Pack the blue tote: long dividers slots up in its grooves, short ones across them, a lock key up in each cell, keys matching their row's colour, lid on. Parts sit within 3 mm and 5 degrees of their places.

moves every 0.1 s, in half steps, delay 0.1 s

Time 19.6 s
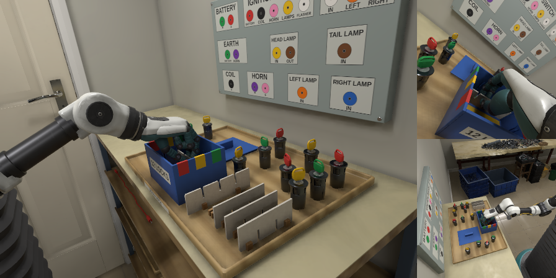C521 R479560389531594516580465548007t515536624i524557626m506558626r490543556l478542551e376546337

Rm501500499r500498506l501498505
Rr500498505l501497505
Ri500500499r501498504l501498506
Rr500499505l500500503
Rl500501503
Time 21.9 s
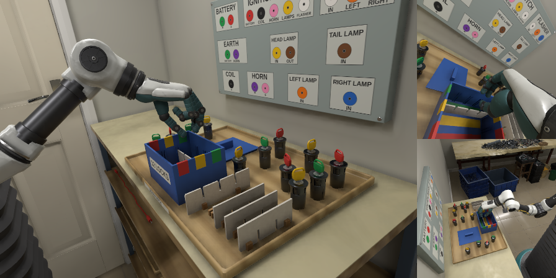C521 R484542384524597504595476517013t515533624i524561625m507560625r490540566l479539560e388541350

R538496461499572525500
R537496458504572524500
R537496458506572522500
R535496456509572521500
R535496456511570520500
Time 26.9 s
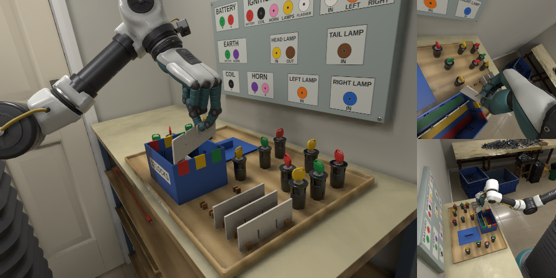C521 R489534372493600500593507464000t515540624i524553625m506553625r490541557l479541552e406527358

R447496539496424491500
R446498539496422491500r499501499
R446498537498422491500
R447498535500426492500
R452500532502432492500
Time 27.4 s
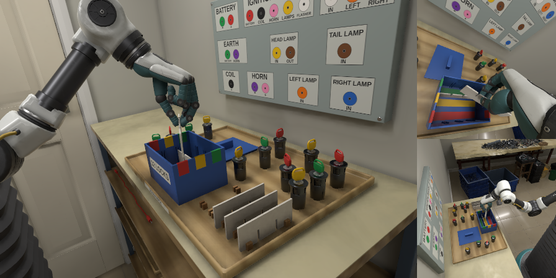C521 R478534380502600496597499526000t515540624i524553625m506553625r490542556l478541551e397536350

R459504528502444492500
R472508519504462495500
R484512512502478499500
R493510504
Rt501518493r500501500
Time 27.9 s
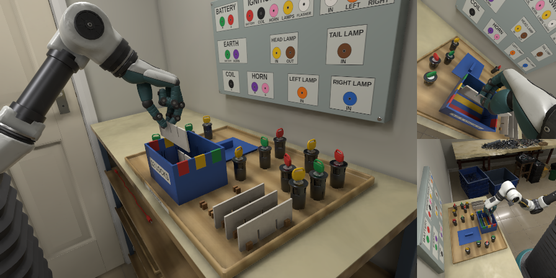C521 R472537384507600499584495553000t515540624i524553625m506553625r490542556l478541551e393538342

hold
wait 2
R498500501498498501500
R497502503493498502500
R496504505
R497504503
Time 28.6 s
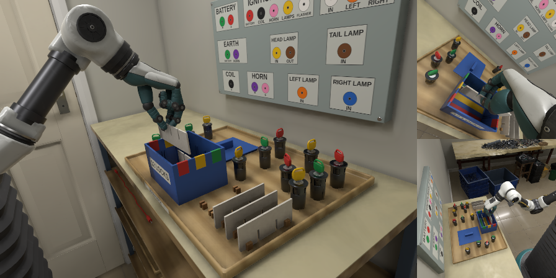C521 R472538385505600496584497554000t515540624i524553625m506553625r490543556l478541551e393538344

R495506503498500499500
R495506505
R495504505
R498504501502500501500
R498506499504500501500
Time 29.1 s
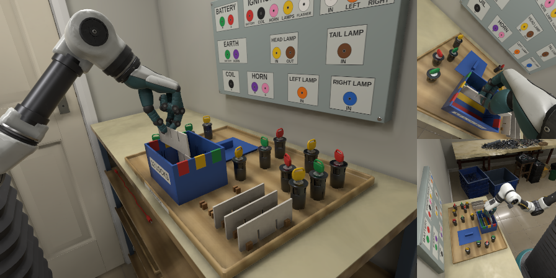C521 R471540385505600495584498554000t515540624i524553625m506553625r490543556l478541551e392539345

R499508498505500504500
R499508498505500504500
R499508498
R498510499504500501500m499489494
R498510501
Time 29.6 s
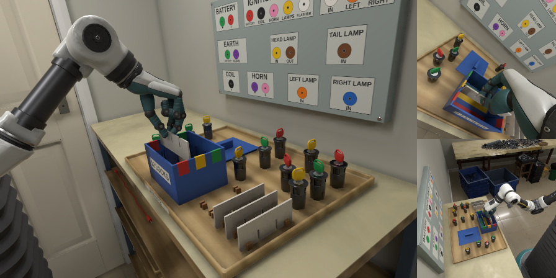C521 R472543385503600499584498554000t515540624i524553625m506553625r490543556l478541551e392539341

R498510501
R498510501
hold
hold
hold
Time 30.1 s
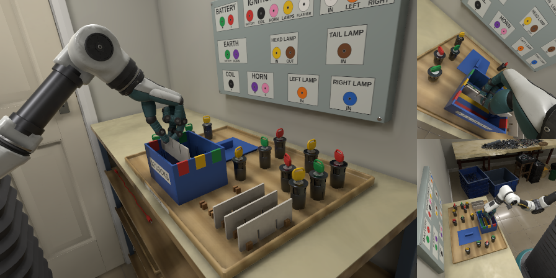C521 R472545385503600500584498554000t514540624i524553625m505553625r490543556l478541551e391540340

hold
R498500501498498499500
R498506501
R498510501
R498510501
R498508501
R498508501
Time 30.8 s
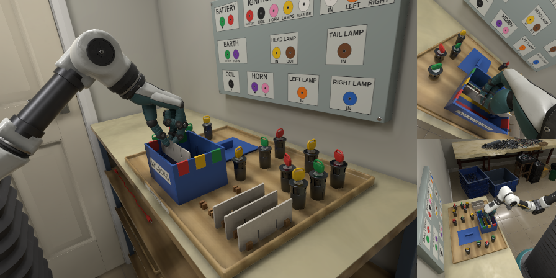C521 R472548385503600499584498555000t514540624i524553625m505553625r490543556l478541551e390540341

R498510501499500502500
R498510501
R498510501497500503500
R498510501
R498508501497500503500
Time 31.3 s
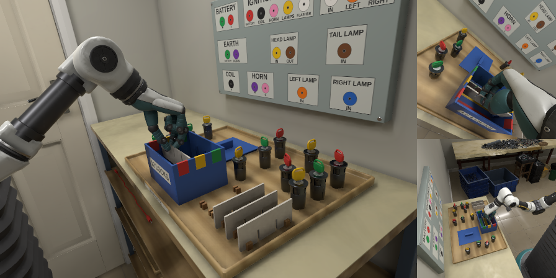C521 R472551385501600498584500555000t514540624i524553625m505553625r490543556l478541551e389541341

R498508501
R498508501497500503500
R498510501
R498510501497500503500
R498510501
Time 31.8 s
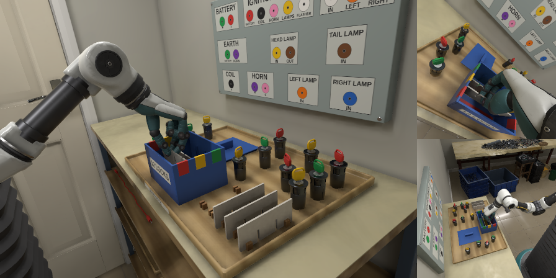C521 R472554385499600496584503555000t514540624i524553625m505553625r490543556l478541551e389541343

R498510501499500504500
R498510499499500504500
R498510499497500503500
R498508501
R498508501
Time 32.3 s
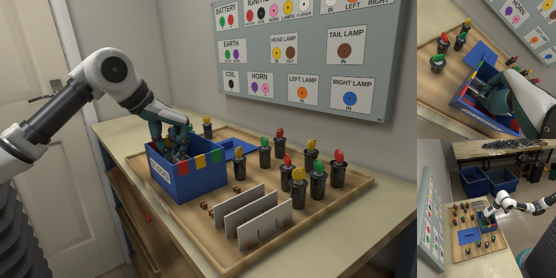C521 R472557385496600495583506555000t514540624i524553625m505553625r490543556l478541551e389541344

R498508499
R498510499
R498510499t501517493
R498506501t500508497i499496498m500495497
Rt500499500i500501500m500501500
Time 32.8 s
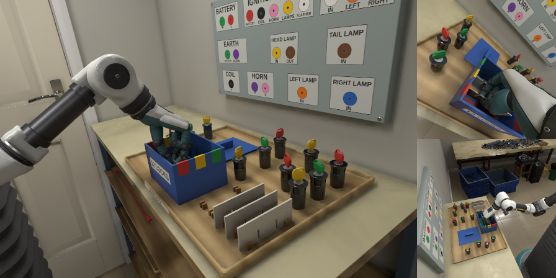C521 R472560385496600494583506555000t514540624i524553625m505552625r490543556l478541551e388541344

Rt500498500i500503500m500503500
Rt500498500i500503500m500503500
hold
R498498501t500499500
Ri500501500m500502500r500499502l500500502
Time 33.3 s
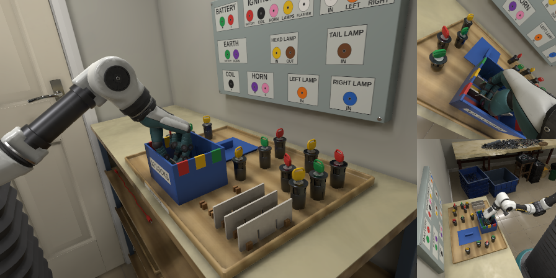C521 R472560385496600494583506555004t514537624i524556625m505556625r490543556l478541551e388542344

Rt501499500m501502500r500498506l500499503
Ri500502501r500499505l501498506
Rr500499503l500499504
Rt500499501r500500502l500500502
R498492501r500500502l500500502
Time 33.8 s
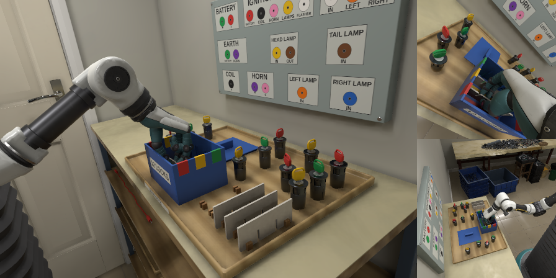C521 R472560385496600494583506555007t515536624i524558626m506558625r490541562l478540556e388542344

R498482501r500500502
R498464501r500500502
R498438501r500500502l501500502
R498418499500502500500t500498500i500502500m501503501
R504420493500508500500
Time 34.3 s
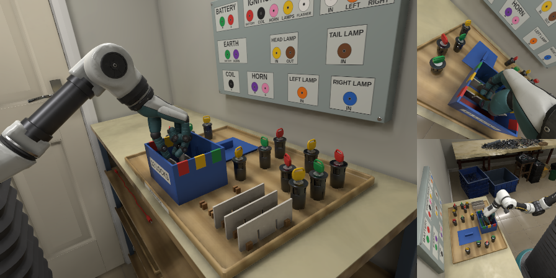C521 R472551385496600494584506554008t515535625i524559626m506558625r490541565l479540559e391540344

R511434484501518498500r500499501
R523462471499534496500
R534480460498550493500l500499500
R543494450494564490500
R549496445494570490500
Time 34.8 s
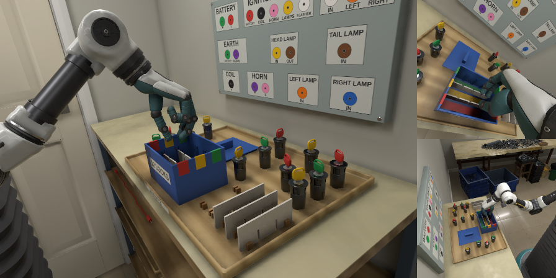C521 R478542377498600494596503526012t515533625i524560626m507561626r490540566l479539559e396537346

R552498442493574490500
R553496442493574490500
R553496442490576491500
R552496442490574493500
R552496442487574494500
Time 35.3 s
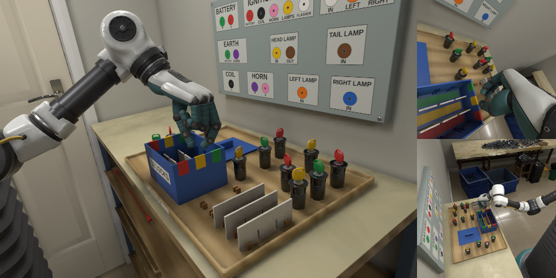C521 R492542363500599488594496466012t515533625i524560626m507561626r490540566l478539559e402532353

R552498440487574494500
R551498444489570495500
R547502449488564497500
R538514459490554497500
R528528468492540500500
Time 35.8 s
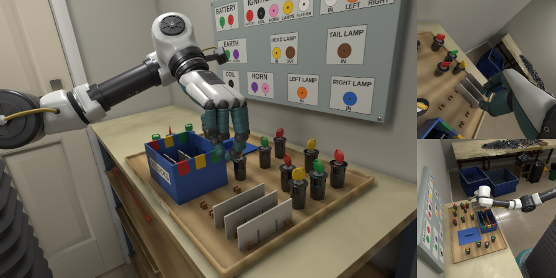C521 R504543350494598481562489422012t515533625i524560626m507561626r490540566l478539559e415517360

R511542482496522499500
R502546492498510499500
R496540499
R498526499
R498510501
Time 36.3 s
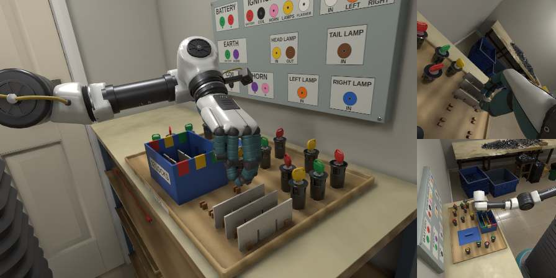C521 R506553347491598480553488416012t515533625i524560626m507561626r490540566l478539559e417513362

R498502501
hold
hold
R496506499
R496516499
R496526499
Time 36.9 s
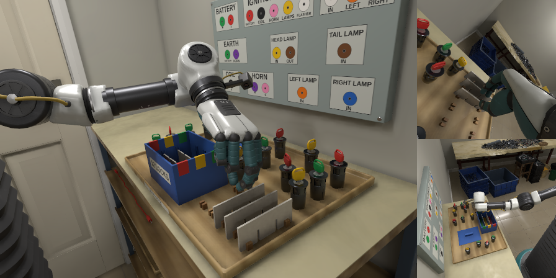C521 R506556347491598480554488417012t515533625i524560626m507561626r490540566l478539559e417513362

R498528499502500499500t500506500i500494500m500494500
R498522499
R498512501t500507500i500494500m500494500
R496502501t500506499i500494499m500494499
R496498501t501507497m499496498
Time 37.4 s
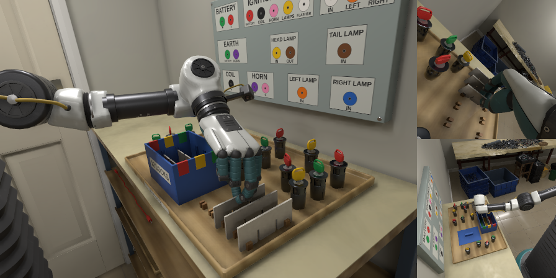C521 R506561347492598481554488416000t514539625i524554626m507555626r490540566l478539559e416513363

Rt502515494i498493497m499493496r500500497l501501498
Rt503522490i497490495m499490494
R498494501r500500497l501501497
R498490501r500500497
R496482501l500500498
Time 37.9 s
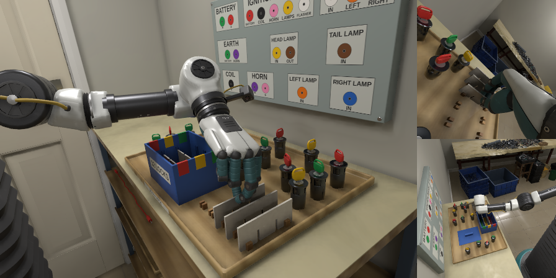C521 R506561347492598481554488416000t515541624i524553625m508554625r490540562l479540556e416513363

R496470501t503520492m498490495r500500497l500500498
R493438504500492500500
R491408510500482500500r500501497l500501498
R483392518499464502500
R477398525499450502500r500501497l500501498
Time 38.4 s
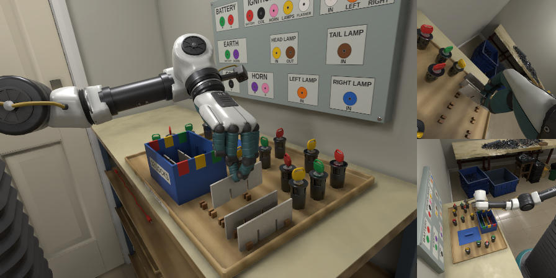C521 R505546349494598480563488423000t515541624i524553625m507554625r490541559l478541553e415517360

R471420531499436502500
R469444537499428502500
R466470538499422504500r500501499l500501498
R466484538499420504500
R466494538499420502500
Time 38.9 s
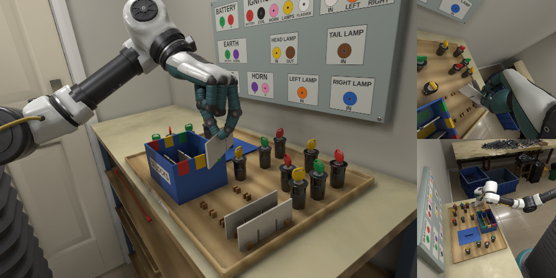C521 R498534357504598479595490471000t515541624i524553625m507554625r490542556l478542551e407527352

R466496538499422502500r499502499
R466496538498422501500
R469496537498422501500
R469498537499420502500
R469498537499420502500
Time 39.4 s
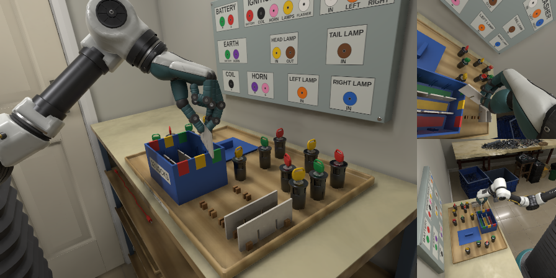C521 R492534366515597483593491535000t515541624i524553625m507554625r489543556l478542550e401532337

R467496536499422502500
R467496536499422502500
R469496537499422502500
R469496537499420502500
R471496536500420500500
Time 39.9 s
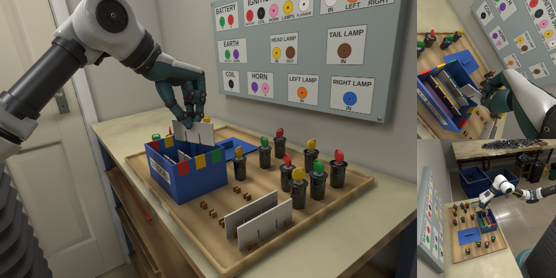C521 R485534375522597494553493585000t515541624i524553625m507554625r489543556l478542550e402528324

R471498536500420500500
R471498536498422499500
R471496536498422501500
R471496536498422499500
R471496536500422500500
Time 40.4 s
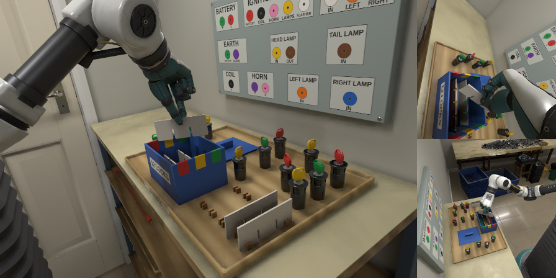C521 R478534384522597507490495599000t515541624i524553625m507554625r489543556l478542550e408523327

R474500534500428500500
R477500529500438500500
R482506520500456500500
R489512511500474500500
R493512504498488499500
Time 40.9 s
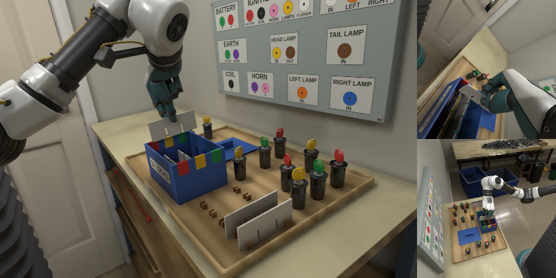C521 R473536390516597516447495585000t515541624i524553625m507554625r489543556l478542550e413520338

hold
hold
hold
hold
R498498499506500502500
R496502499512500503500
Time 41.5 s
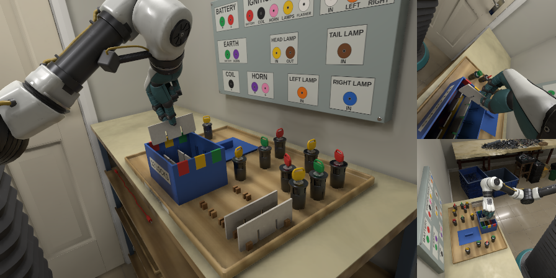C521 R473537391516597517446494584000t515541624i524553625m507554625r489543556l478542550e413520339

R495504496512500503500
R494504498
R494504498
R494504500
R494504500
